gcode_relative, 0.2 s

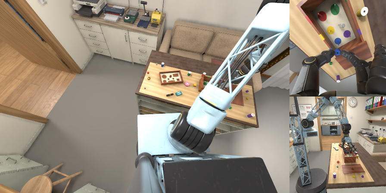R 449 -516 157, 2 -5 -100, 59 -81 6, 16, tips 0 -21 176, 30 114 166, 0 18 179, -30 114 166. Camera 1 201 951, 43 -2 -90, -5 -100 0

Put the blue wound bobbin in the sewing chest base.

G91 G1 X5.6 Y-2.8 Z-20.7 A0.0 B-0.7 C-10.3 S0.9
